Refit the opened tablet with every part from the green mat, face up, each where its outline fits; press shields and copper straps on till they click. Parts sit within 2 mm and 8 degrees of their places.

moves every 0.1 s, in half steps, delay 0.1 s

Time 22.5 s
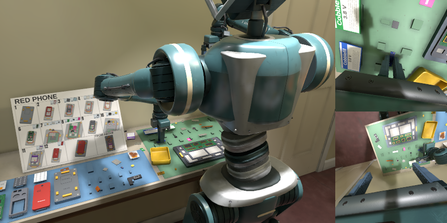C526 R557577517501600500407501463110e625551523 L499665508500600499539499408011e453578456

hold
L501486498
L506474495
L529470482
L553476464
L571482451e509496511
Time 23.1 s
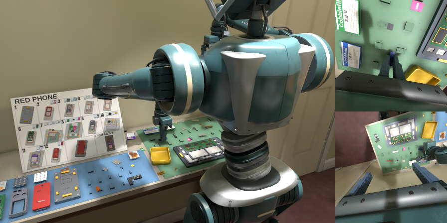C526 R557577517501600500407501463110e625551523 L504660504500600500539500408011e452576456

L580486445e514500515
L582490443e520506517
L585492442e526514518
L583494441e533516523
L583498441
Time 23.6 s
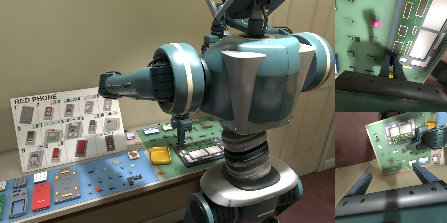C526 R557577517501600500407501463110e625551523 L525657489500600500539500408011e458578460

L584500444
L582502443
L574508449
L561512458
L542514471
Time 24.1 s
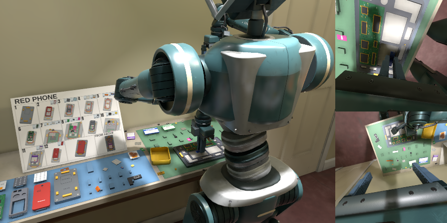C526 R557577517501600500407501463110e625551523 L545658475501600500539500408011e470585466

L524514482
hold
L502504499
hold
hold
L501504498
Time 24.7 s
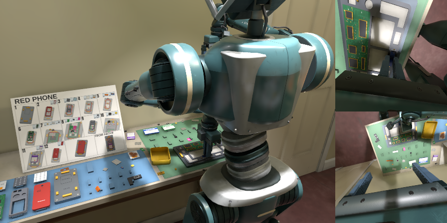C526 R557577517501600500407501463110e625551523 L548659473501600500539500408011e473587466

L501506498
L501506498
L500504500
L500504500
hold
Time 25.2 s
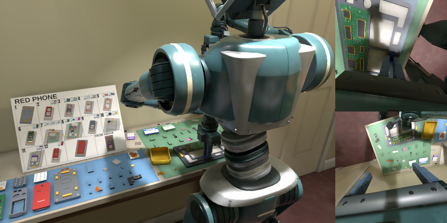C526 R557577517501600500407501463110e625551523 L548661472501600500539500408011e473588466

L500502500
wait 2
L500500500500500500514
L500500500500500500503
L500498500
L498486499
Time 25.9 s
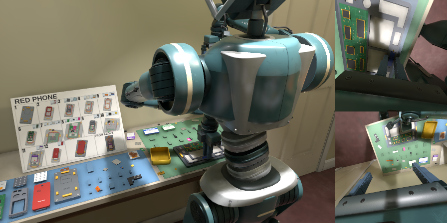C526 R557577517501600500407501463110e625551523 L548661472501600500539500408014e473588466

L492472498
L472470487501502498500e466476494
L449476474501504496508e443470481
L431482466501506496500e426474463
L424488462504508495500e420476448
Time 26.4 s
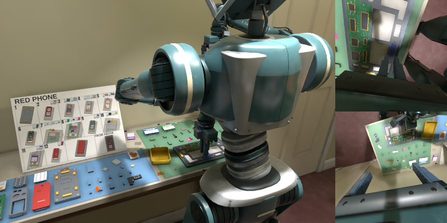C526 R557577517501600500407500463110e625551523 L541655469503600501537500407022e462583462

L422492460504510495500
L420494459502510494500
L422496462502510494500
L422500462502508494500
L422502462504508495500
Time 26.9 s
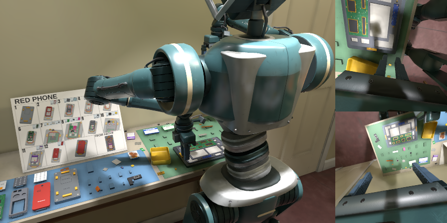C526 R557577517501600500407500463110e625551523 L520654460507600504529501404022e442575443

L424504462504508495500
L429510464501508496500e456466409
L440514471501504498500e470472426
L458518481501502498500
L472520487
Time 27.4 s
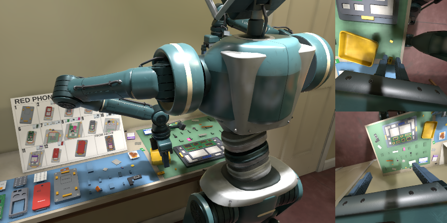C526 R557577517501600500407500463110e625551523 L501656451511599505523502403022e431568421

L487514494e498508480
hold
hold
hold
L499516502499500502500
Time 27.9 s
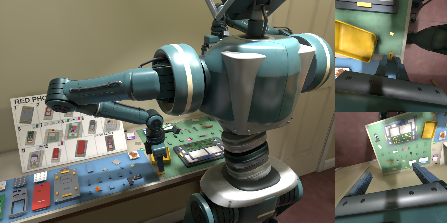C526 R557577517501600500407501463110e625551523 L498658450511599505523502403022e431569418

L499532502499498504500
L500534500
L502522501
L502512501
L500506500
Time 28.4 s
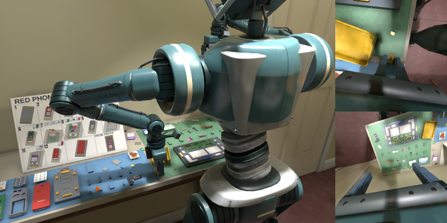C526 R557577517501600500407501463110e625551523 L499665450510599504524502403022e432573421

hold
hold
hold
L500500500500500500478
hold
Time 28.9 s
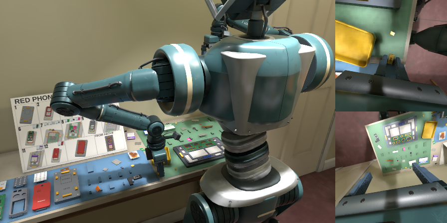C526 R557577517501600500407501463110e625551523 L499665450510599504524502403017e432573421

hold
hold
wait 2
L504486501
L509474505
L529472515499498502500
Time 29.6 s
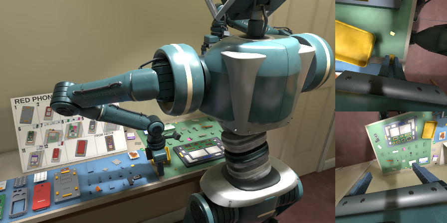C526 R557577517501600500407501463110e625551523 L499663450510599505524502403012e432572421

L553478525
L574482533497496503500
L581486537496494505500
L582490540498494506500e563530601
L582492540498492506500
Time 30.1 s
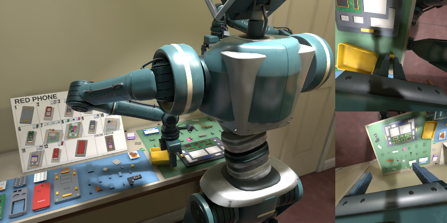C526 R557577517501600500407501463110e625551523 L516658458507600503527501404012e443579443

L584494540498492506500
L586496541499494504500
L585496543499494504500
L583498542499492504500
L584500540498492506500
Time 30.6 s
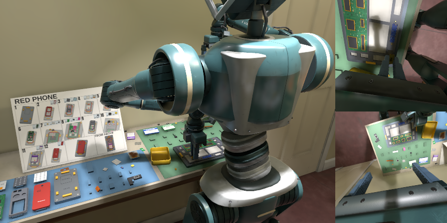C526 R557577517501600500407501463110e625551523 L538656468502600501534500406012e464586461

L584504540498494506500e590514546
L578508538499496502500e583508538
L567510533500496500500
L546512522
L525512514
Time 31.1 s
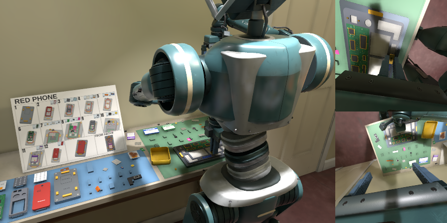C526 R557577517501600500407501463110e625551523 L559658476500600499539500408012e484590469

L511510505
hold
hold
hold
L500502500499500502500
L500506500
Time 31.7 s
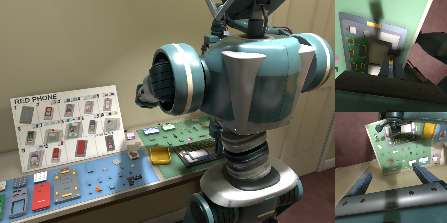C526 R557577517501600500407501463110e625551523 L561659477500600500539500408012e486590470

L500506500
L500506500
hold
L500504500
hold
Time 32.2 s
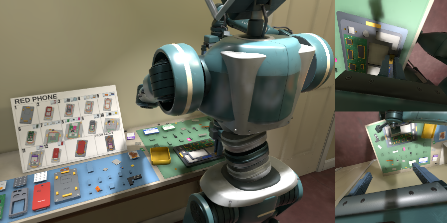C526 R557577517501600500407501463110e625551523 L561660477499600500539500408012e486591469

hold
L500500500
L501498498
hold
hold
L500502500
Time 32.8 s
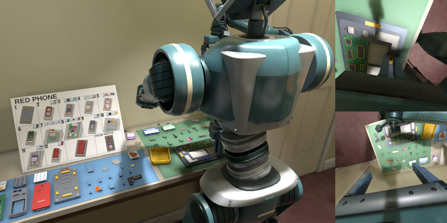C526 R557577517501600500407501463110e625551523 L561660477499600500539500408012e486591469

hold
L500502500
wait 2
L500502500500500500514
L500502500500500500503
L499494502
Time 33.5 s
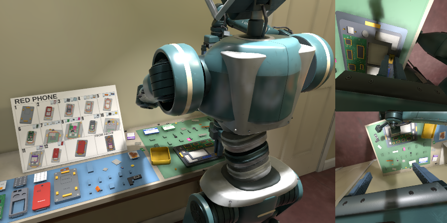C526 R557577517501600500407501463110e625551523 L561661477499600500539500408022e486591469

L498480499
L485470514500488500500
L463472533500470500500
L443480550500452500507
L432484559500438500500
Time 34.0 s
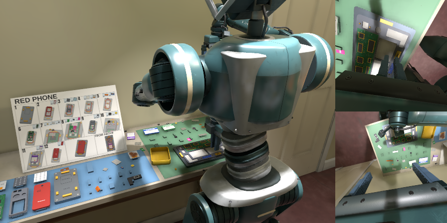C526 R557577517501600500407501463110e625551523 L554655483499600499556500417021e480588469

L428490564500430500500
L428494566502430501500
L426496565502430501500
L426498565502428501500e465494483
L426502565502428499500e473494486
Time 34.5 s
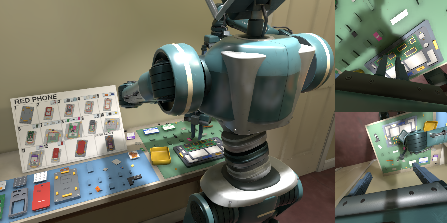C526 R557577517501600500407501463110e625551523 L535654500500600498594500467022e469588464

L428504566502430499500
L431508561502430501500
L437514556500430500500
L451518544502440501500
L468520530502458501500
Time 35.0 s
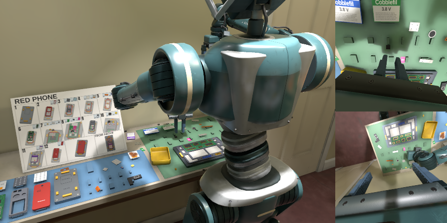C526 R557577517501600500407501463110e625551523 L518657515501600499596500528022e466589461

L483516514502476501500
L494508505
hold
hold
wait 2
L500514500500500500500
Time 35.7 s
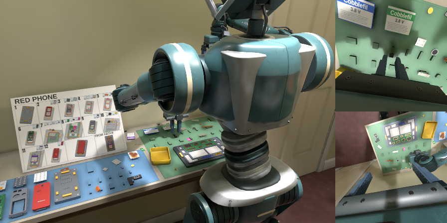C526 R557577517501600500407501463110e625551523 L516659517501600499592500538022e467590461

L502530501500498500500
L502532499
L500522500
L498512499
L500506500
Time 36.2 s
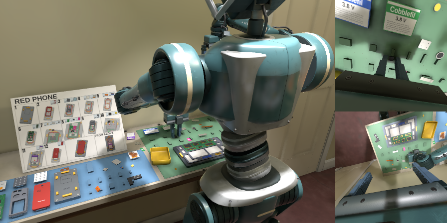C526 R557577517501600500407501463110e625551523 L516665517501600499592500539022e469592460

L500502500
hold
L500500500500500500478
hold
hold
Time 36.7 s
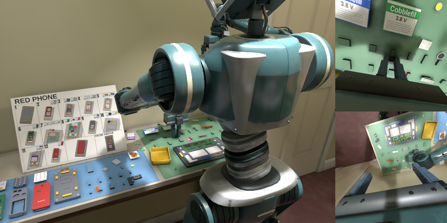C526 R557577517501600500407501463110e625551523 L516665517501600499592500539012e469593460

hold
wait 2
L500486500
L507474498e492486506
L531470493e503486511
L559476485
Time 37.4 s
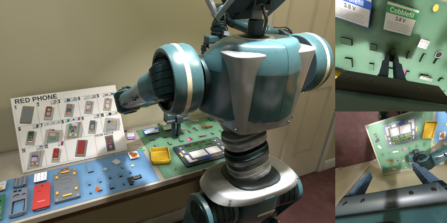C526 R557577517501600500407501463110e625551523 L517662517501600500592499539012e468591461

L579478480
L589484477
L593490476
L593494476
L593496476e557506519
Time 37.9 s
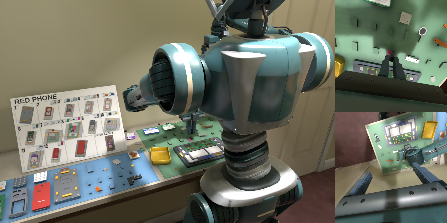C526 R557577517501600500407501463110e625551523 L539657511501600499592500539012e480593466

L591500475e559506518
L584506479e559508514
L570510482
L548514487
L527516494
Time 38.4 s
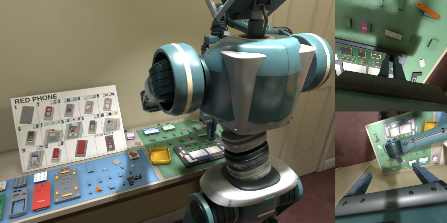C526 R557577517501600500407501463110e625551523 L560658505501600499592500539012e494595469

L511510497
hold
hold
hold
L500504500
L501506498
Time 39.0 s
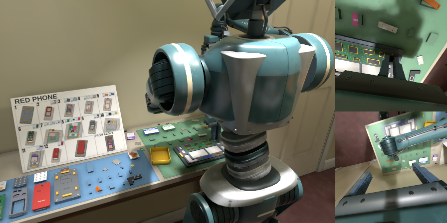C526 R557577517501600500407501463110e625551523 L562659505501600499592499539012e495596468

L501508498
L500506500
L500504500
L500502500
L500502500
